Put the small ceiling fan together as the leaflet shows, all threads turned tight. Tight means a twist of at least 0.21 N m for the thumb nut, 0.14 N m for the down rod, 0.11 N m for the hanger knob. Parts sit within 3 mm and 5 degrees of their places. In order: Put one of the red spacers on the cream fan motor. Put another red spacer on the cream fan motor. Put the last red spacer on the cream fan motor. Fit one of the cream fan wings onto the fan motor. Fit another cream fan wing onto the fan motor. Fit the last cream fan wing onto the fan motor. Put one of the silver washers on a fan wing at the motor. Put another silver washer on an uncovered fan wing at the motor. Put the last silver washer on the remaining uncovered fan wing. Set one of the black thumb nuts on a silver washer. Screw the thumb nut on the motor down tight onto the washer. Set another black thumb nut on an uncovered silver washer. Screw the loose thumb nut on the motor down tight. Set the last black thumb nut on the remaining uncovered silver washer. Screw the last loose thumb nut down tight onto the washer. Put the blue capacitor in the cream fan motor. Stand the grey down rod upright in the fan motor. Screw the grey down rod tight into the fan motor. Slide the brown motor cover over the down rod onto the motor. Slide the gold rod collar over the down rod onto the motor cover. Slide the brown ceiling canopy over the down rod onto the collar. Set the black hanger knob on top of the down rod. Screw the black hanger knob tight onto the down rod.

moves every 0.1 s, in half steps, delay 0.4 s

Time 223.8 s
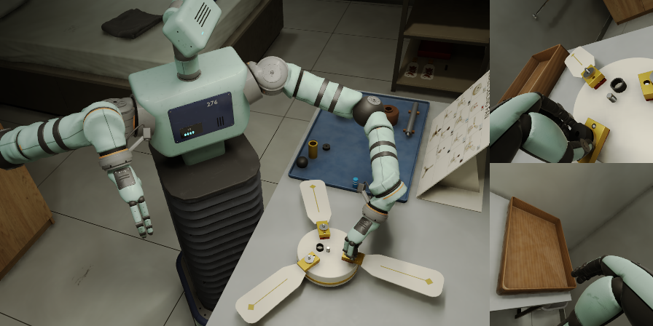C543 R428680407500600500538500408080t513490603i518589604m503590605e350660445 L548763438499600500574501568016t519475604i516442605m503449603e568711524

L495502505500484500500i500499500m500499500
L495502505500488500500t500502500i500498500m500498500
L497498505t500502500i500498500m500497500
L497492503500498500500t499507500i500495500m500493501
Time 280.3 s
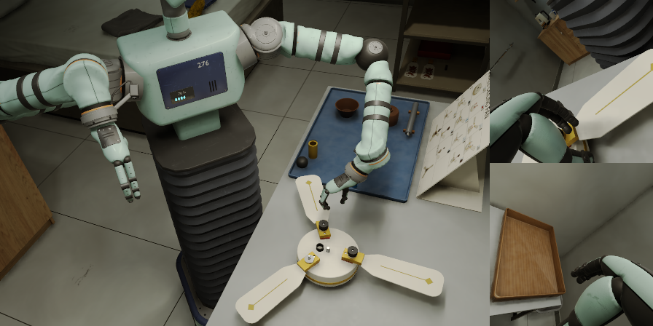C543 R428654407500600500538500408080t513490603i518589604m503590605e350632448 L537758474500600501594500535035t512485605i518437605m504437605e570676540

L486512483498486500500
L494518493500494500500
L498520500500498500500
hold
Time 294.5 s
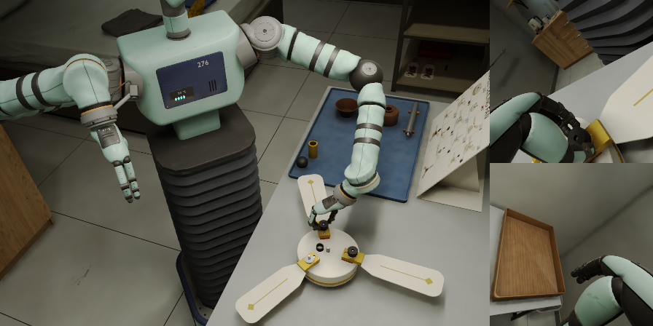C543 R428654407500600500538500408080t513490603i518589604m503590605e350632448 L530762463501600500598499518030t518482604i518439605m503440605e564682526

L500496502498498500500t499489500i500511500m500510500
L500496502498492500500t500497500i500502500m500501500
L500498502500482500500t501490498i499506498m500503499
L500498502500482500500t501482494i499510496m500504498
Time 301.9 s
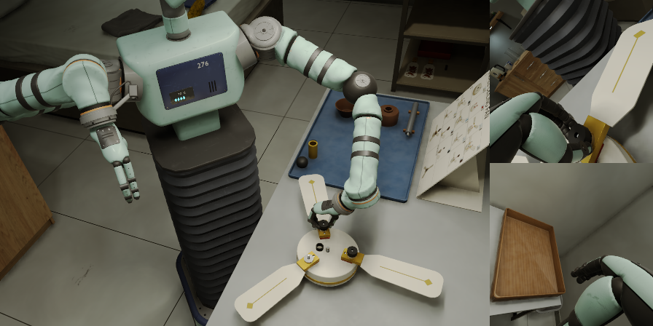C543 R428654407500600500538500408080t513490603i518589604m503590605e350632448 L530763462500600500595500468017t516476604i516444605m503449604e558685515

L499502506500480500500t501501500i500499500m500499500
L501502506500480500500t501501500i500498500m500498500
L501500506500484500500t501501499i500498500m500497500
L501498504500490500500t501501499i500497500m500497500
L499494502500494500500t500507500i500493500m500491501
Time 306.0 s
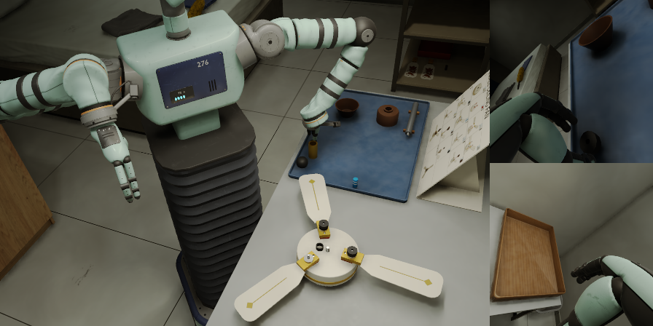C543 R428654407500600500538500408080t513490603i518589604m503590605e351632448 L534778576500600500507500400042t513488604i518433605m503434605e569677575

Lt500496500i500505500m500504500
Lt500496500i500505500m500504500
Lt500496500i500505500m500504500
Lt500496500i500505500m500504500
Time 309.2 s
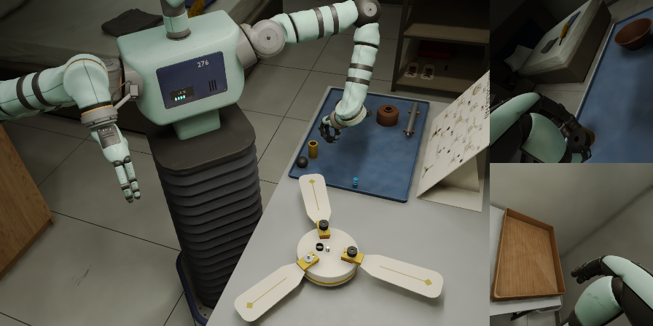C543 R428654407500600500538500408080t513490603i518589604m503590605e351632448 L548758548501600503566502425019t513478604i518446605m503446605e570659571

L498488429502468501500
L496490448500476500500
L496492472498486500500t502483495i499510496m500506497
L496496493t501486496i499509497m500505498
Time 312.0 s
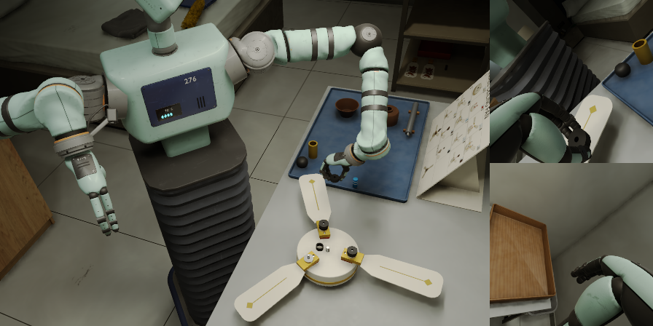C543 R422653388500600499539500408080t513490603i518589604m503590605e344632428 L542752498498600505594504466020t513479604i517446605m503446605e565664541

L468490405500456502500t501484496i499510497m500506499
L463492400501454504500t502482495i499511496m500506498
L458496397499452504500t502481494i499513495m500507497e493522450
L454498398498452502500m500507497e490520449
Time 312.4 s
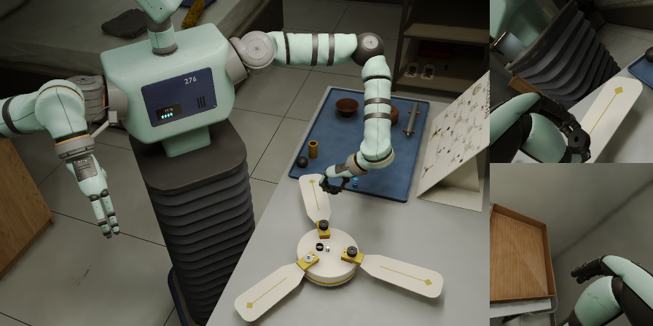C543 R423654387500600500539500408080t513490603i518589604m503590605e344632428 L538751481495600506599506490020t512478604i518446605m504446605e565669533

L451502400498452502500t503481494e488518449
L449506409498454502500i499512496
L450510423498458502500
L456516440498464502500
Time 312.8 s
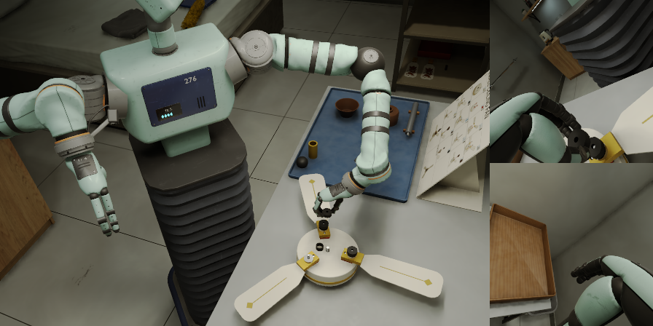C543 R423654387500600500539500408080t513490603i518589604m503590605e344632428 L530750458490599504596508525019t512478604i518447605m503446605e564674522

L465520455496470501500
L476522475496478499500
L485520489498486498500
L493510497t502484495i500511496m501505498
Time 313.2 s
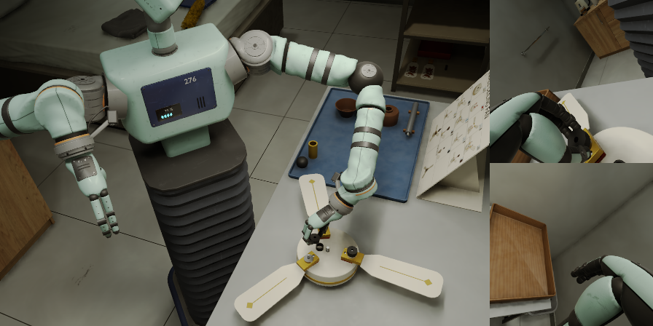C543 R422654387500600500539500408080t513490603i518589604m503590605e344632428 L519753440487599501584510554019t512478604i517446605m503446605e561678512

L498502500498498500500t501487497i500509497m501504499
hold
hold
L501498504505500493500
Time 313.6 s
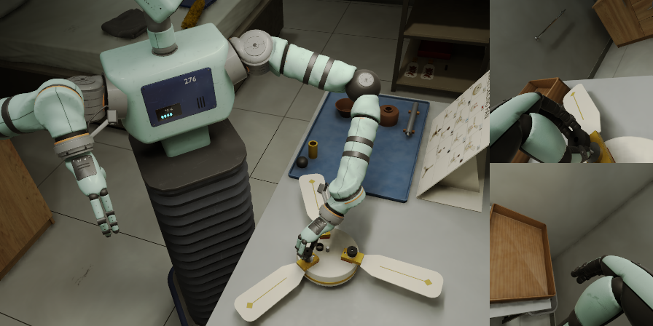C543 R422654387500600500539500408080t513490603i518589604m503590605e344632428 L516758436488599499577510563019t512478604i518446605m503446605e559680509

L501500506508500488500
L501500504508500488500
L501498504506500488500e497476478
hold
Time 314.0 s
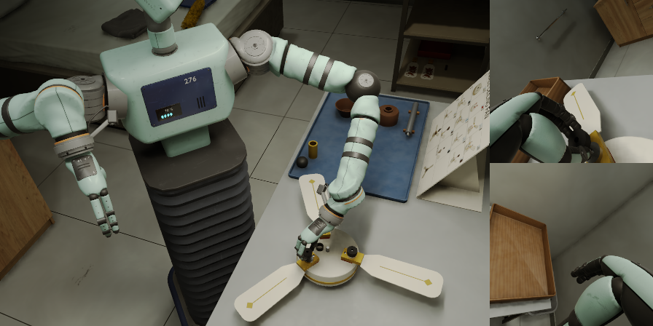C543 R422654387500600500539500408080t513490603i518589604m503590605e344632428 L516758436489599500577509563020t512479604i518447605m503446605e559679509

Lt502486496
hold
hold
hold
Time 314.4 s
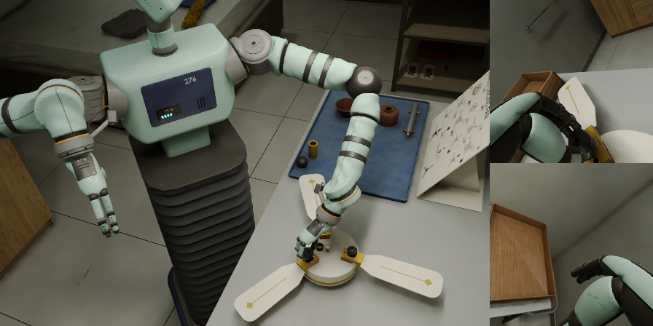C543 R422654387500600500539500408080t513490603i518589604m503590605e344632428 L516759437497600504577500564020t512479604i518447605m503446605e559675505

hold
L498498500
L498500500
L498500500
L500500500
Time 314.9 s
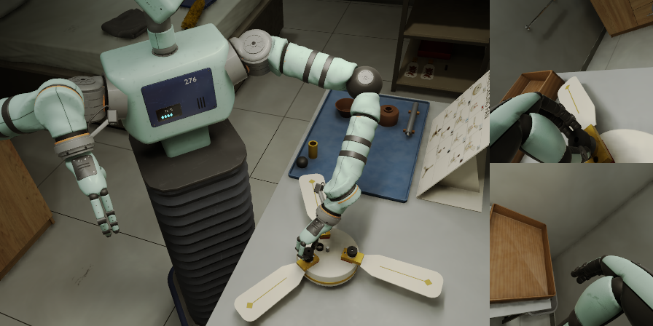C543 R422654387500600500539500408080t513490603i518589604m503590605e344632428 L517758437497600504577500564020t512479604i518447605m503446606e559675505

L500502500
L498502500t503486496
R498496502 L498500500
L498500500
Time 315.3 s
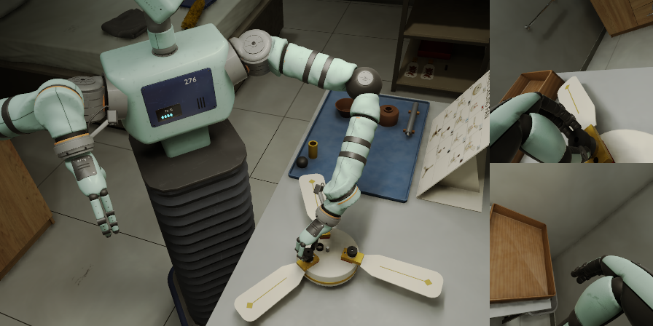C543 R422654387500600500539500408080t513490603i518589604m503590605e344632428 L516759436497600504577500564020t512479604i518447605m503446606e559675505

L498502502
L498504502
L498504502
hold
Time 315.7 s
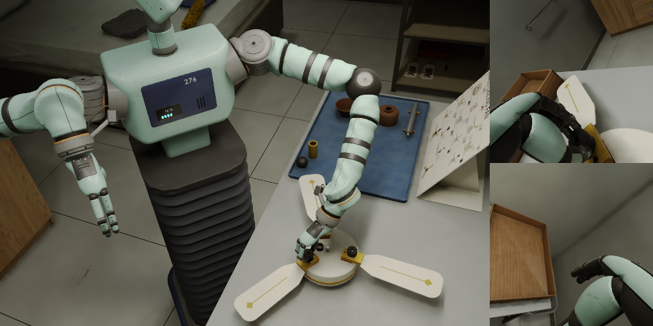C543 R422654387500600500539500408080t513490603i518589604m503590605e344632428 L516760436497600504577500564020t514479604i518446605m504446605e558676504

L498500500t501485496i499509497
hold
hold
L498502500t501481495i499511497m500505499
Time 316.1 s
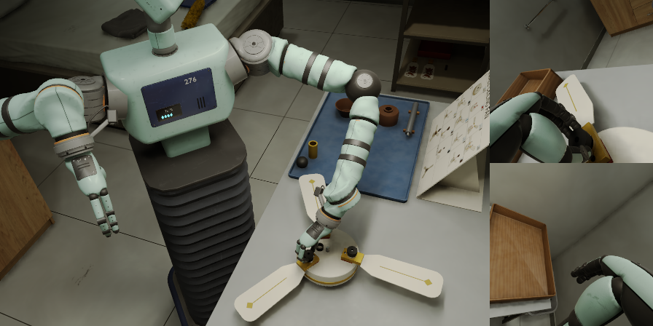C543 R422654387500600500539500408080t513490603i518589604m503590605e344632428 L516761436497600503577500564020t514479604i518447605m504447605e558677505

L498506500t501479494i499512496m500505498
hold
L500504502
Li500511496
hold
L500504500500508500500t501481495i500510497m500503499
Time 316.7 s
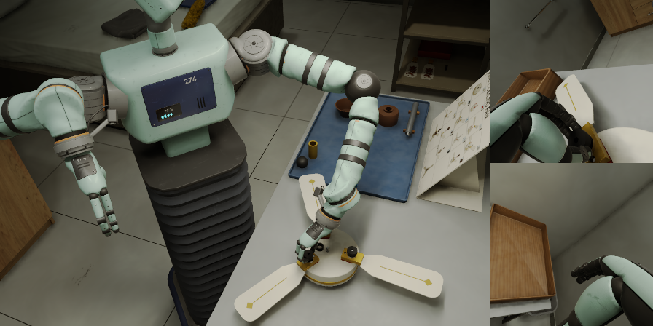C543 R422654387500600500539500408080t513490603i518589604m503590605e344632428 L516761436497600503577500564019t513479604i517448604m503447605e558677504

L500504500502544498500t501485496i499508498m500502500
L500504502502584498500t500487497i499506498m500501500e471538462
L498504500500604500500t499489497i499506498
L498504500500608502500t499491498i500505499m500501500
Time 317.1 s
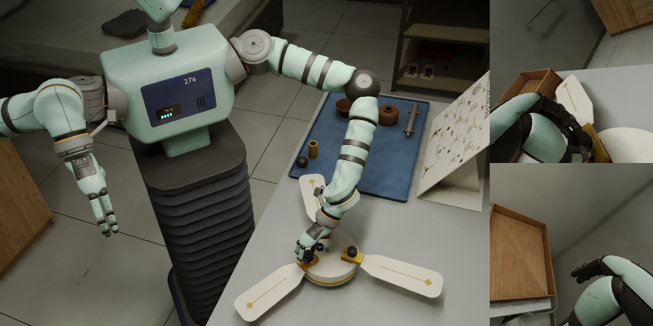C543 R422654387500600500539500408080t513490603i518589604m503590605e344632428 L516761436497600503579500562019t514479604i518448604m503447605e558678504

L498504500500608502500t498491498e437518420
L498504500500610500500t498489498e429520424
L498502500500610498500i500507498
L496502501500608498500m500502499
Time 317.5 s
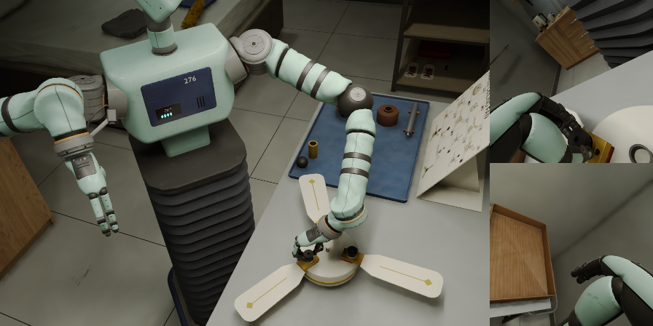C543 R422654387500600500539500408080t513490603i518589604m503590605e344632428 L516761437500600505600500496020t514480604i518447605m503447605e550685494

L496502501500608498500t497490498
L496502501502608498500
L496502501502608500500t497491498i499506498
L496502501500610500500t497492498
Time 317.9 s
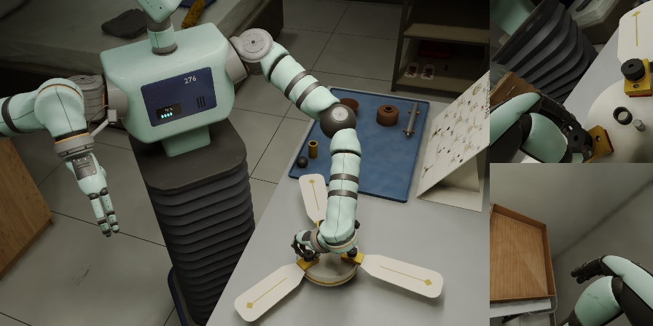C543 R422654387500600500539500408080t513490603i518589604m503590605e344632428 L517762437503600503565500424020t515479604i519446605m503446606e536687480

L496502501500610500500t496492498e494496493
L496502501500608500500t496491498i499509498
L497502503500608500500t497489497i499511497m501504498
L497502503500608500500t498492498i499509498m501504499
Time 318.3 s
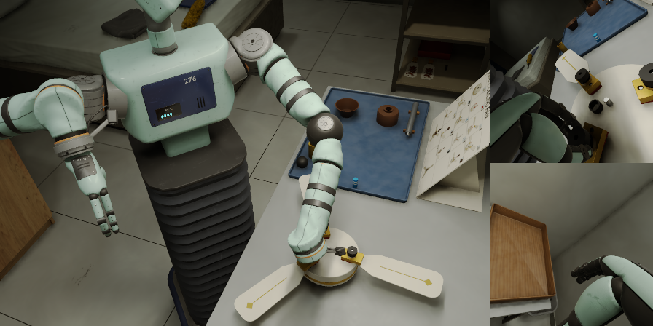C543 R422654387500600500539500408080t513490603i518589604m503590605e344632428 L517762436505600499489500401020t515478604i519445605m503446605e530688475

L497502503500608500500t500497499i500503499m500502499
L497502503500602500500t501501500i500499500m499500500
L497502503500564500500t501502500i500498500m500499500
Lt500503500i500498500m500498500
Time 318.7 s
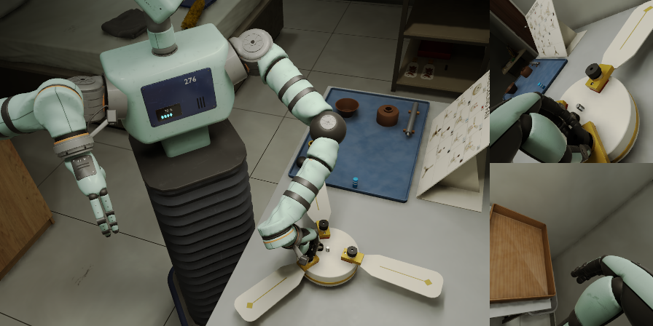C543 R422654387500600500539500408080t513490603i518589604m503590605e344632428 L517762436503600496421500439020t513477604i519445605m503445605e534688478

Lt499503500i500498500m500498500
Lt499505500i500495500m500493500
Li499495500m500493500
Li499497500
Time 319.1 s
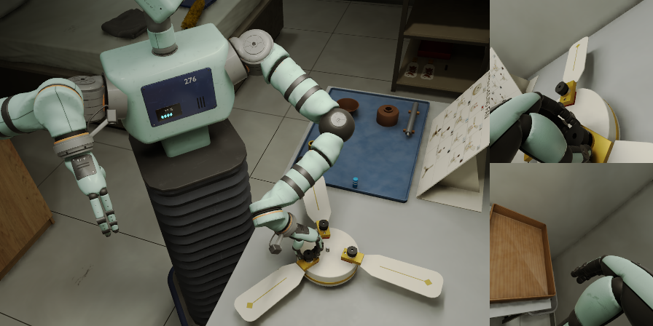C543 R422654387500600500539500408080t513490603i518589604m503590605e344632428 L516762436501600495401500483024t514479604i519442605m503443606e539692485

Lm501499500
L503498503
hold
Lt499501501
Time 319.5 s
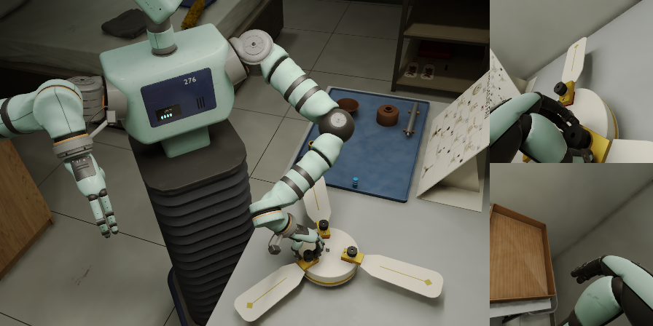C543 R422654387500600500539500408080t513490603i518589604m503590605e344632428 L516762436501600496401500483034t514483604i518437605m503436606e539692485

hold
hold
L500496502504458501500
L500496502509414504500
L498494500507400503500
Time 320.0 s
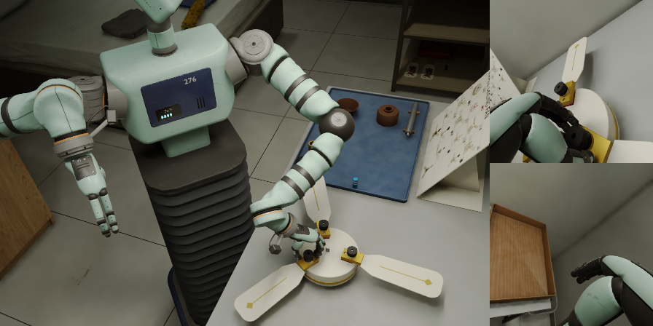C543 R422654387500600500539500408080t513490603i518589604m503590605e344632428 L517762436501600495401500483035t513485605i518437605m504437606e539692485

L498494500502400502500
L498494500500400500500
L501494504500398500500
L501494504500398500500
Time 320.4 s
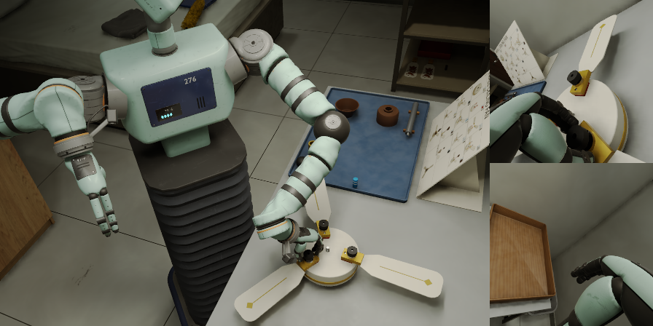C543 R422654387500600500539500408080t513490603i518589604m503590605e344632428 L517762437500600500422500437035t513485605i518437605m504437606e533689478

L501496504500400500500
L501498504498400500500
L501498504498400500500
L500496502498400502500e540498532
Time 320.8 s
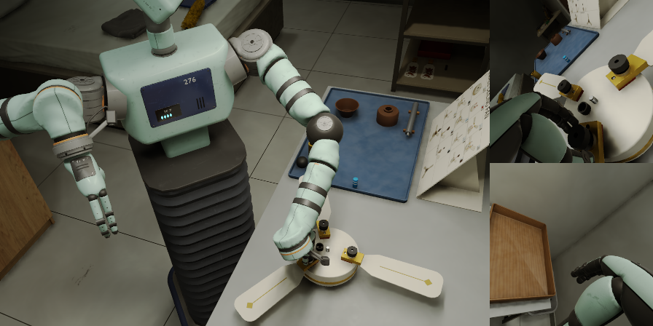C543 R422654387500600500539500408080t513490603i518589604m503590605e344632428 L516762436500600500489500401035t513485605i518437605m504437606e530687475

L501496504500400502500
L501498504500400500500
L501498504498400500500t500496500i500503500m500504500
L501496504498400500500t500494500i500505500m500506500e557494571
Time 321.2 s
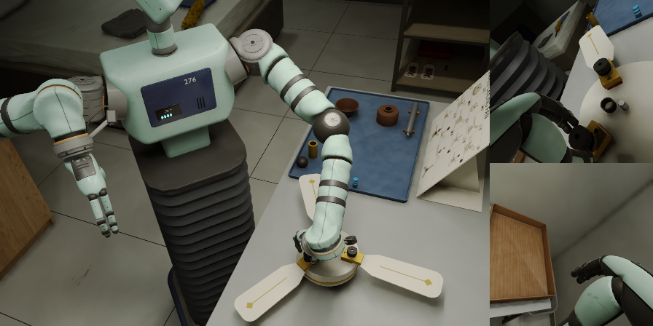C543 R422654387500600500539500408080t513490603i518589604m503590605e344632428 L516762436500600500562500422035t513485605i518437605m504437606e537687480

L501498504498400500500t500493500i500505500
L501498504498398500500t500494500i500506500m500506500e546480565
L498496502498406500500t500496499i500502499m500502499
L497496503496446501500t502489497i500506498m500503498
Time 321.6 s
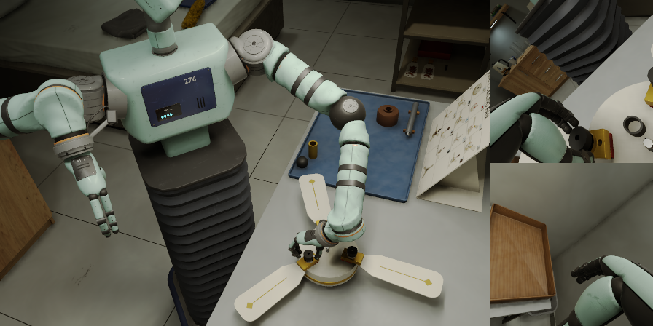C543 R422654387500600500539500408080t513490603i518589604m503590605e344632428 L516762436501600501599499487030t513482605i518439605m504440606e550686494

L495496503496492501500t502483495i499510497m500504498
L497498503500542500500t503480493i499511497m500505498
L496498501500582500500t503478492i499513496m500506498
L494498501500598500500e457522436
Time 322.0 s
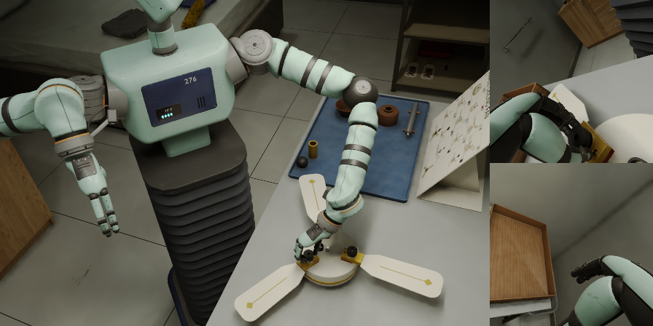C543 R422654387500600500539500408080t513490603i518589604m503590605e344632428 L517762436500600500588500548023t512479605i518443605m504444605e557681505

L495498503500602500500t502478492i500515495m500506498
L495498505500602500500t502479493i500514496
L495498505500602500500t502480493
L497498505500602498500t502481494i499512497m501504499e439502430
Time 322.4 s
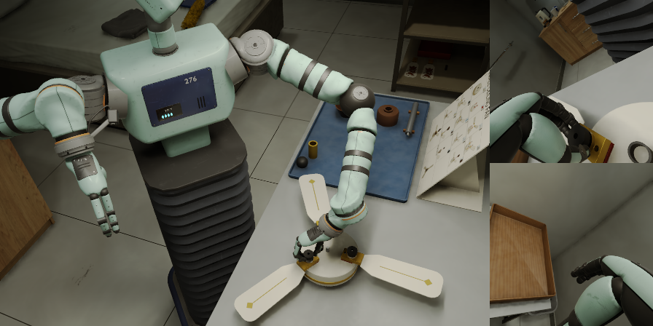C543 R423654387500600500539500408080t513490603i518589604m503590605e344632428 L517762436500600500600500502019t513477604i518443605m503446604e552685498

L497498505500602498500t501482494i499511497
L499498504500602498500t501483495i499510497m500503499
L499498504502602500500t501485495i499509497m500502499
L499500504502602500500t500486496
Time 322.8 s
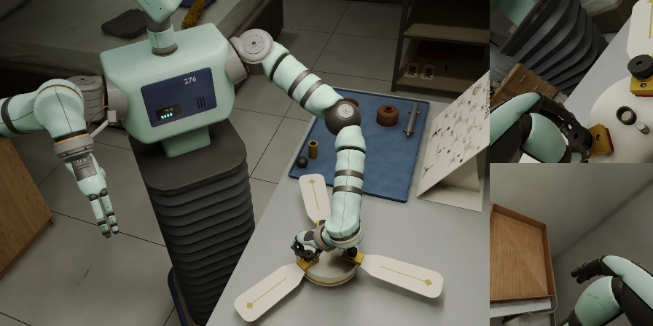C543 R422654387500600500539500408080t513490603i518589604m503590605e344632428 L517762436500600500574500433019t513477604i518444605m503446604e540687483

L501500504500602498500i500509498e478496483
L501498504500600498500t500485496i500510498
L500498502500600500500t500483495i500512497m500504499
L500500502500600500500
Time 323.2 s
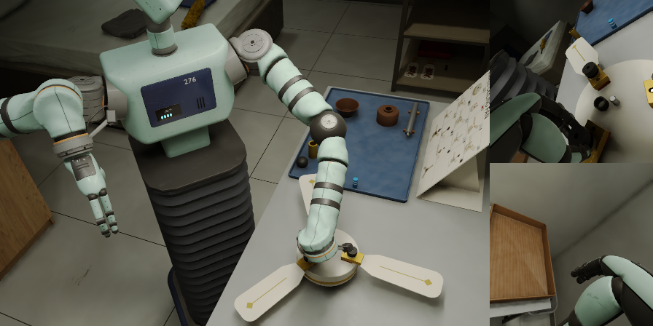C543 R422654387500600500539500408080t513490603i518589604m503590605e344632428 L516762436500600500509500400020t513477604i517443605m503446604e531687476

L500500502500600500500t500488496i500509497m500503499
L500498502500600500500t500496499i500503499m500501499
L500498502500592500500t500501500i500499500m501500500
L500498500500556500500t500502500m500499500
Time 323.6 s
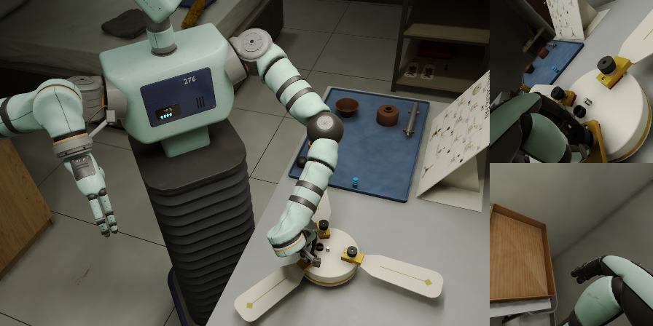C543 R422654387500600500539500408080t513490603i518589604m503590605e344632428 L516762436500600500438500421019t513476604i518443605m503445604e532687476

L500498500500520500500t500502500i500498500m500498500
Lt500503500i500498500m500498500
Lt500506500i500495500m500494500
Li500497500m500493500
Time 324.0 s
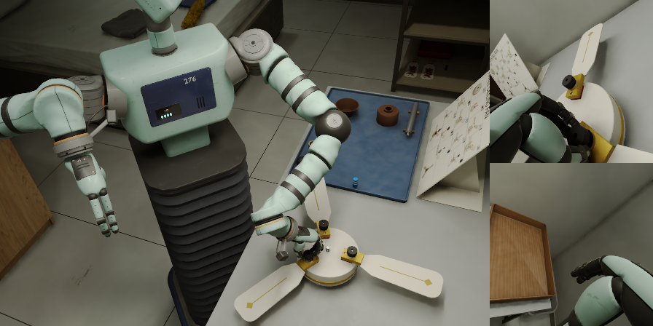C543 R422654387500600500539500408080t513490603i518589604m503590605e344632428 L516762436500600500404500472023t512478604i518441605m503444605e537690482

Lm500495500
L501498504500488500500
L501498504500450500500
L501496504500416500500
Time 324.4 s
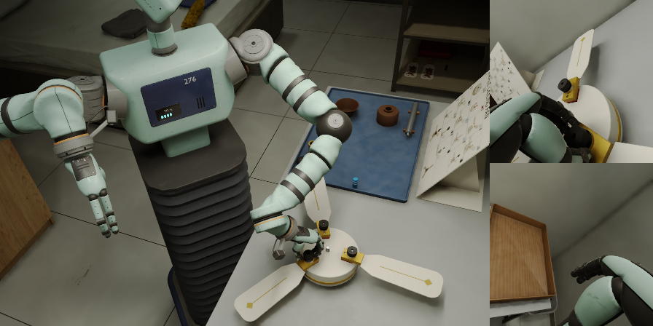C543 R422654387500600500539500408080t513490603i518589604m503590605e344632428 L516762436500600500404500474032t512483604i518437605m503439605e537691482

L500494500500404500500
L500494500500402500500
L501496504500402500500
L501496504500404500500
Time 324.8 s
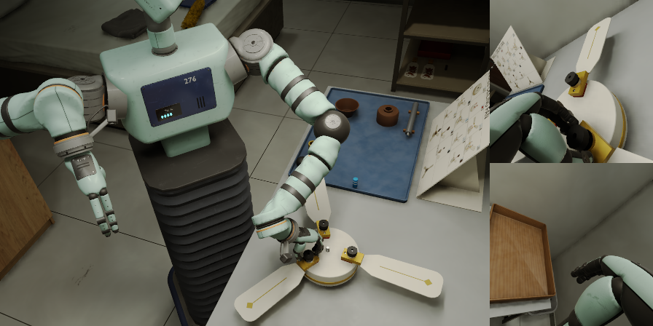C543 R422654387500600500539500408080t513490603i518589604m503590605e344632428 L517762437500600500418500442035t512484604i518437605m503437605e534689478

L501496504500404500500
L501496504498402500500
L503498503498402500500
L503498503500404500500
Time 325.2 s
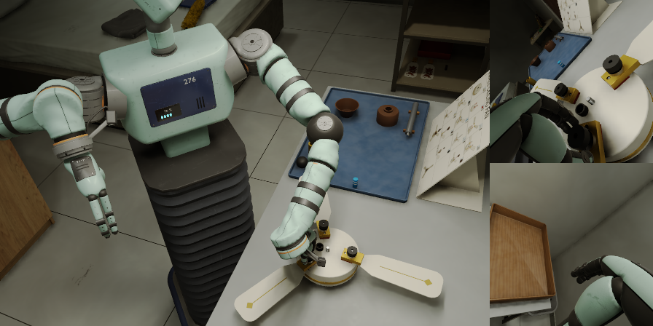C543 R422654387500600500539500408080t513490603i518589604m503590605e344632428 L516762436500600500480500402035t512484604i518437605m503437605e530686475

L500496502500404500500
L501498504500404500500e550498546
L501498504498404500500
L501496504498404500500t500496500i500504500m500503500
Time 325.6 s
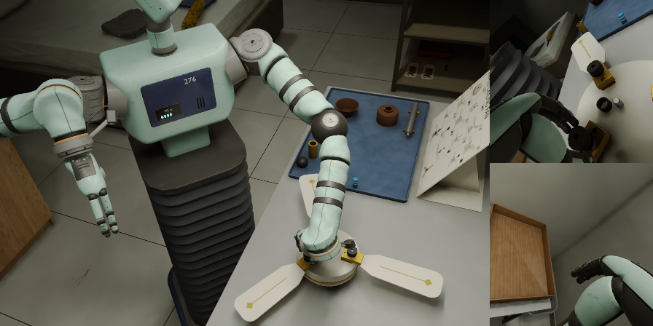C543 R422654387500600500539500408080t513490603i518589604m503590605e344632428 L517762436501600500552500415035t512484604i518437605m503437605e536687479

L501498504498404502500t500495500i500505500m500504500e552492568
L499498504498402500500
L499498504498402500500t500496500i500505500m500504500
L499498504498416500500t500497500m500504500
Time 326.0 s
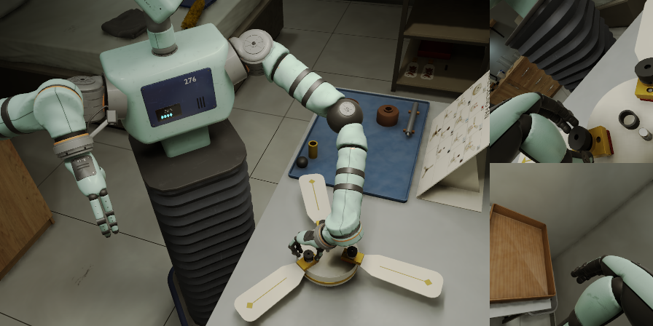C543 R422654387500600500539500408080t513490603i518589604m503590605e344632428 L517762436501600501596499473034t512484604i518438605m503437605e547686491

L498496502498458500500t500499500
L497496503498504500500t501499500m500499501
L498500502498550500500t502490498i499507498m500501500e484516473
L498500500500584500500t502480494i499513496m500504498
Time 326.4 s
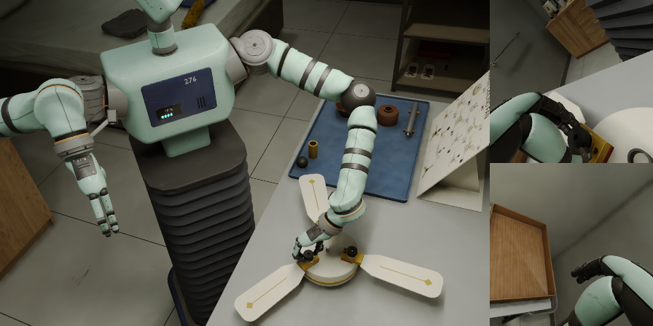C543 R422654387500600500539500408080t513490603i518589604m503590605e344632428 L517762437500600501591499543024t512479604i518443605m503442605e557682504

L498498500500596500500t502477492i499516494m500506497
L498498502500600500500
L497498503500600500500t501478492i499517494m501505498e442508425
L497498503500600498500m501505499
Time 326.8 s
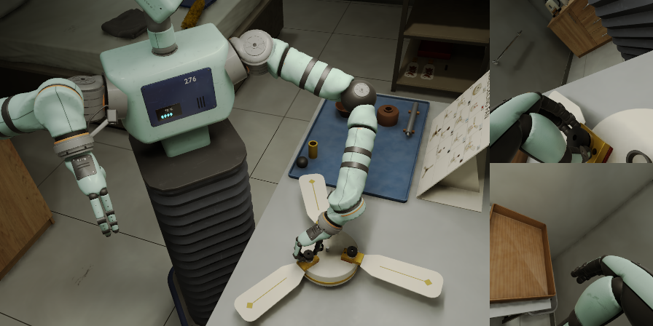C543 R422654387500600500539500408080t513490603i518589604m503590605e344632428 L517762437500600500599500514021t513478604i518444605m503444605e554685500

L497498503500600498500
L497498503500600498500t501480493i499516495m500504499
L497498503500598498500t501481494i500514496m500503499
L497498503502598498500t500483494i500513496e455496465
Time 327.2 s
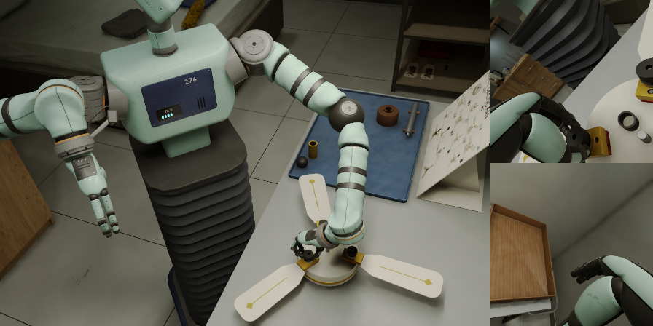C543 R422654387500600500539500408080t513490603i518589604m503590605e344632428 L517762436500600500582500443019t513477604i518444605m504445604e542687486

L498498502502600498500t500484495i500512496m500502499
L499498504500600500500t499485496i499511497m500502500
L499498504500600500500t499486496m500502500
L499498504500600498500m500501500
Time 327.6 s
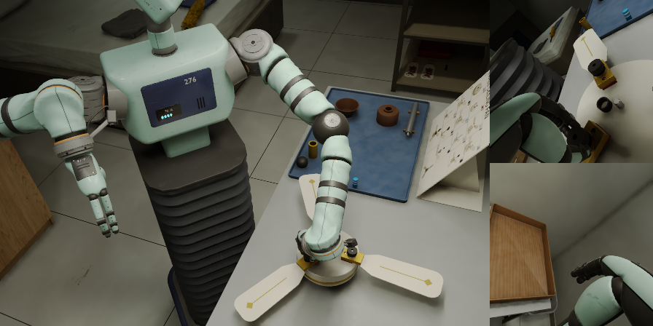C543 R422654387500600500539500408080t513490603i518589604m503590605e344632428 L517762436500600500522500403019t513477604i518445605m503445604e532687477

L498500502500598498500t499487496i499510497
L498500502500598500500t499492498i500506498
L499498504498600500500t500498500i500502500m500501500e529512528
L499498504498586500500t500501500i500499500m500499500
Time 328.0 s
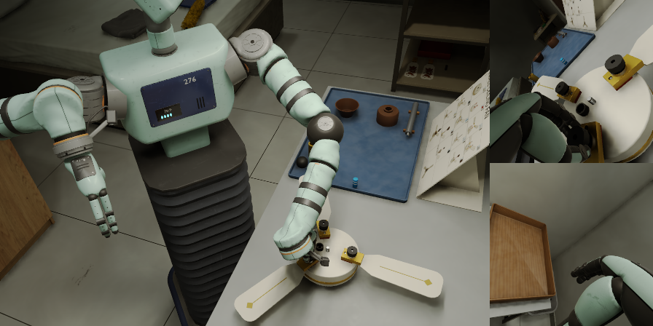C543 R422654387500600500539500408080t513490603i518589604m503590605e344632428 L517762436500600500450500414020t513477604i518444605m503445605e531688476

L499498504500550500500t500501500i500499500
Lt500502500i500498500m500497500
Lt500503500i500498500m500497500
L500498500t500506500i500494500m500494500
